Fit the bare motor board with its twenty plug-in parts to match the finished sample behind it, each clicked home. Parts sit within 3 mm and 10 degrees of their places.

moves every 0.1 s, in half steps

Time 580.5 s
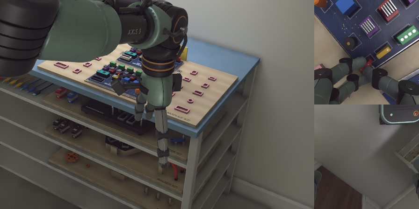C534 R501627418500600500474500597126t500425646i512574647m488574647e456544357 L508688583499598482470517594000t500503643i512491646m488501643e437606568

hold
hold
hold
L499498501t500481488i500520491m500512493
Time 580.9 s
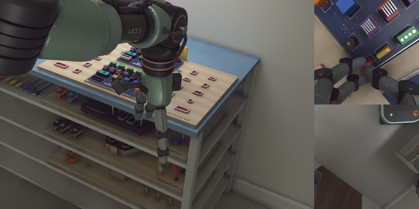C534 R501627418500600500474500597126t500425646i512574647m488574647e456544357 L508688583499598482470517594000t500503643i512491646m488501643e437606568

L499500501t500493497i500507498m500504498
Lt500501500i500499500m500499500
Lt500502500i500498500m500498500
Lt500503499i500497499m500498499
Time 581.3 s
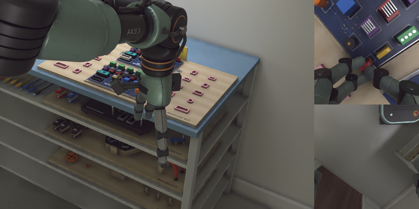C534 R501627418500600500474500597126t500425646i512574647m488574647e456544357 L508688583499598482470517594000t500506644i512490646m488499644e437606568

Lt500504500i500496500m500497500
L499498501t500513501i500487500m500484502
L499496501t500522502i500476500m500479503
L499488501t500523502i500478500m500473503
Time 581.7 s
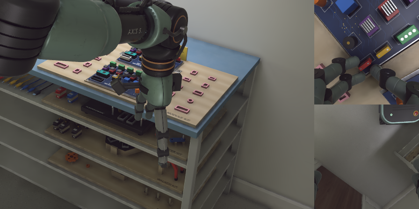C534 R501627418500600500474500597126t500425646i512574647m488574647e456544357 L508688583499598482470517594018t500517644i512478646m488487645e437606568

L497478500t500517501i500488500m500480502
L497472500i500497500
L495470503500498500500m500494500
L481474515500486500500
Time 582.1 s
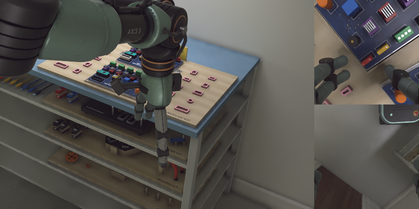C534 R501627418500600500474500597126t500425646i512574647m488574647e456544357 L508683583499598482470517594050t500534646i512466646m488468647e435607568

L462478533503470500500
L438486554504450501500
L420490571504434501500
L407494586504422501500
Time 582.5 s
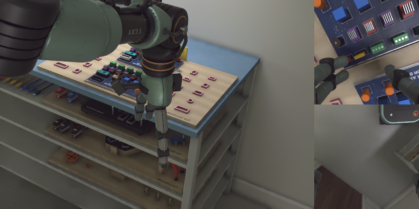C534 R501627418500600500474500597126t500425646i512574647m488574647e456544357 L497680593504599485441514580051t500534646i512466646m488467647e421611574

L403494590504416501500
L400494590504414504500
L400496590504414504500
L402498592503414505500
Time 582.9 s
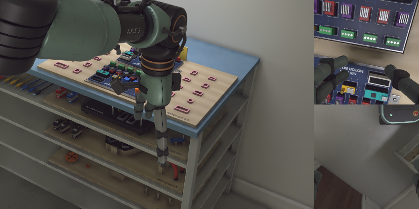C534 R501627418500600500474500597126t500425646i512574647m488574647e456544357 L477679611509599493406511533051t500534646i512466646m488467647e399608587

L402500592503414505500
L404500589502414507500
L400502590502412507500
L402502592502414507500
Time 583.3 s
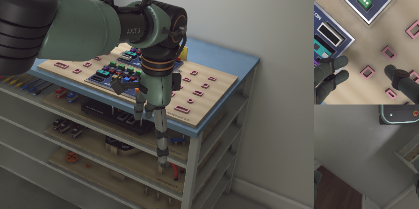C534 R501627418500600500474500597126t500425646i512574647m488574647e456544357 L457679629506600499404506474051t500534646i512466646m488467647e384597599

L400504593499414507500
L406506587497416506500
L414510578497424506500
L430514563499440504500
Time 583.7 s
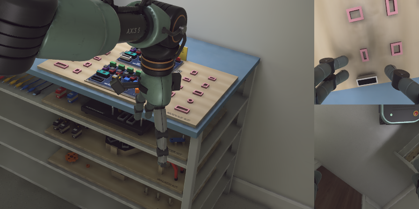C534 R501627418500600500474500597126t500425646i512574647m488574647e456544357 L438681647502600500434501425051t500534646i512466646m488467647e378587607

L450518544500458503500
L474520523500476503500
L490520508
hold
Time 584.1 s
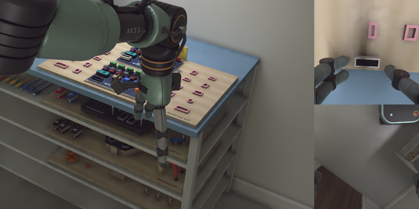C534 R501627418500600500474500597126t500425646i512574647m488574647e456544357 L431685653500600500451500413051t500534646i512466646m488467647e379588607

L499504499
hold
hold
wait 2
L500498497
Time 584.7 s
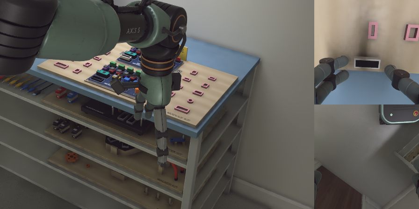C534 R501627418500600500474500597126t500425646i512574647m488574647e456544357 L431686653500600500450500413051t500534646i512466646m488467647e380588607

hold
hold
hold
L498506496
L498514496
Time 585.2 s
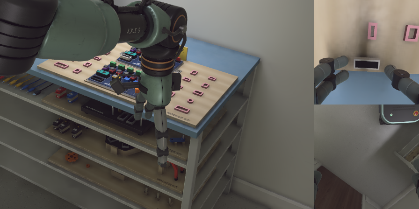C534 R501627418500600500474500597126t500425646i512574647m488574647e456544357 L431686653500600500450500413051t500534646i512466646m488467647e380589607

L499518499
L500518500
L500514500501502499500
L499510499
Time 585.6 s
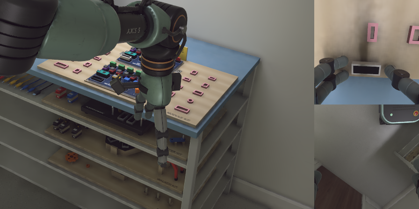C534 R501627418500600500474500597126t500425646i512574647m488574647e456544357 L432690653500600500450500414051t500534646i512466646m488467647e382591605

L497504500500500500500
hold
L499498499
hold
Lt500496500i500504500m500504500
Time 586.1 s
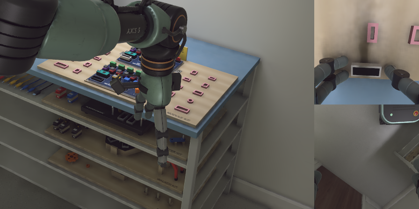C534 R501627418500600500474500597126t500425646i512574647m488574647e456544357 L432691652500600500450500414051t500534646i512466646m488467647e383592605

Lt500495500i500505500m500505500
L499498499500502500500t500495500m500505500
Lt500495500i500505500m500505500
L497498500500500500500t500499500i500501500m500501500
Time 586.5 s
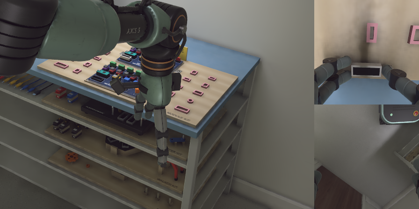C534 R501627418500600500474500597126t500425646i512574647m488574647e456544357 L431691652500600500449500414041t500529646i512471646m488472647e383592604

L499498501500498500500t500491498i500506499m500506499
Lt500483495i500512497m500513497
L499492499t500478492i500516495m500517495
L499484499t500483494i500512496m500516495
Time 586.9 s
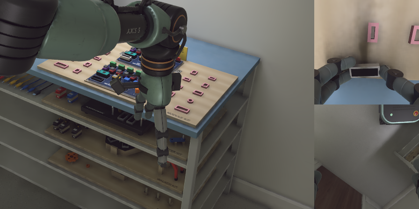C534 R501627418500600500474500597126t500425646i512574647m488574647e456544357 L432691653500600500450500414031t500524644i512480644m488471647e383592605

L499466499t500489497i500501501m500514497
L501454496501502499500t500495499i500491504m500513498
L503454479501514499500t500497500i500489504m500511498
L512464454499528499500t500499500m500510498
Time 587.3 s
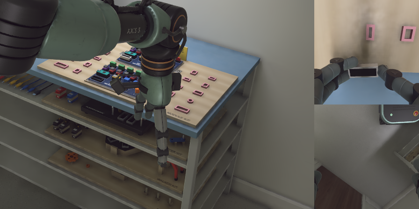C534 R501627418500600500474500597126t500425646i512574647m488574647e456544357 L432683651500600501447501415032t500523645i512478646m488470647e377586608

L521476422499546499500t500499500i500496500m500508498
L530482398500560500500t500499500i500499500
L533488382500570500500t500499500m500506499
L537492372500578500500i500501500m500507499
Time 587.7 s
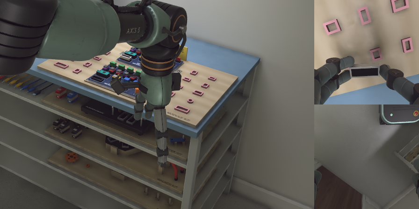C534 R501627418500600500474500597126t500425646i512574647m488574647e456544357 L438679632501600501418501443036t500526646i512475646m488471647e371585606

L537496372500578500500t500497499
L537498369500578500500m500506499
L538500370499578499500i500499500
L537502372499578499500t500497499m500505499
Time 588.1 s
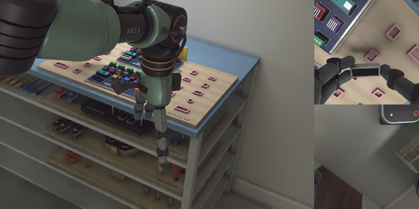C534 R501627418500600500474500597126t500425646i512574647m488574647e456544357 L446679606501600500400501494036t500527646i512475646m488472647e370598592

L536504376499576499500
L532504389500568500500m500506499
L526508408500556500500t500496499i500502499m500507498
L519512434499540499500t500495499i500503499m500508498
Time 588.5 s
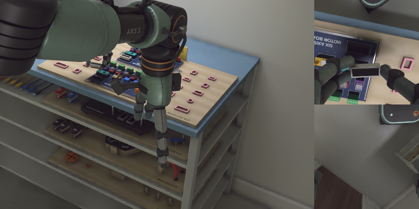C534 R501627418500600500474500597126t500425646i512574647m488574647e456544357 L454680583502600500409502541036t500527645i512475646m488472647e375611569

L508520467499522499500t500494499i500503499
L502524489m500508498
L499522501500500500500
L497516503m500507498
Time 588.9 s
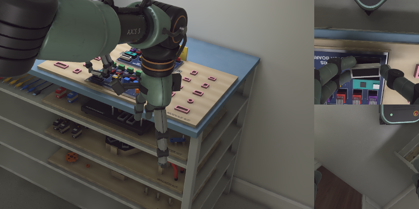C534 R501627418500600500474500597126t500425646i512574647m488574647e456544357 L455685579502600499413502550035t500526646i512477646m488473647e377614562

Lt500495499i500500501m500506499
Lt500496499i500499501
hold
Lt500497499i500499500m500505499
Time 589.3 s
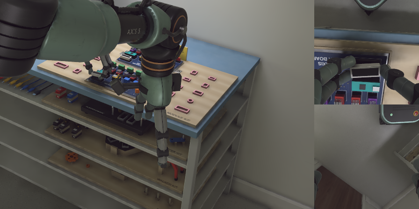C534 R501627418500600500474500597126t500425646i512574647m488574647e456544357 L455686579502600499413502550035t500526646i512476646m488472647e377614562

Lt500498499i500499500
Li500498500m500504499
hold
L496500502t500495499i500501500m500507499
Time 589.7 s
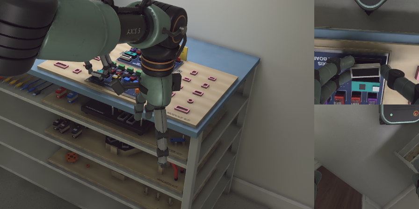C534 R501627418500600500474500597126t500425646i512574647m488574647e456544357 L455686579502600499413502550036t500527645i512475646m488472647e377614562

Lt500493499i500504499m500509498
Lt500492498i500505499
L499498501i500503499m500509498
Lt500495499i500499500m500507499
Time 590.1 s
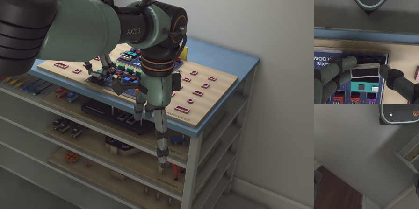C534 R501627418500600500474500597126t500425646i512574647m488574647e456544357 L455686579502600499413502550033t500526645i512478646m488472647e377613563

L499500501500504500500t500497500i500497501m500506499
L497500500500512500500t500498500i500496501m500505499
L497500500500516497500t500498500m500505499
L497500500500518497500t500499499i500499500m500504499
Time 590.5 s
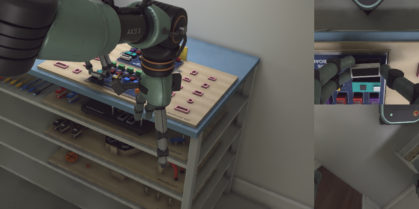C534 R501627418500600500474500597126t500425646i512574647m488574647e456544357 L455686579503600499418503556036t500527646i512475646m488472647e377613563

L496502502500516497500
L497502503500508500500
L497504503t500496499i500501500m500505499
L500504503t500493498i500503499m500508498
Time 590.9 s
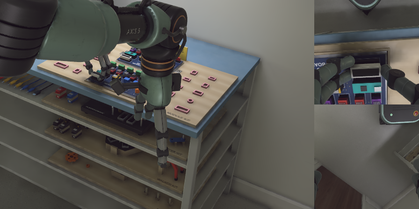C534 R501627418500600500474500597126t500425646i512574647m488574647e456544357 L455687580502600499421503561036t500527645i512475646m488472647e377613563

L499508501t500491498i500505499m500509498
L497512500
L497512500i500502500m500509498
Lt500494499i500499500m500508499
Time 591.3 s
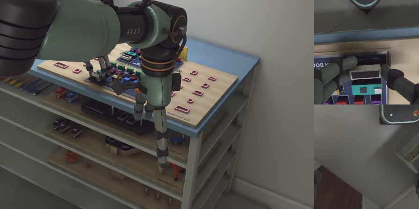C534 R501627418500600500474500597126t500425646i512574647m488574647e456544357 L455688580503600499421503561033t500526645i512479646m488473647e377613563

Lt500495500i500497501m500507499
Lt500496500m500506499
Lt500497500
L497502500t500498499m500505499
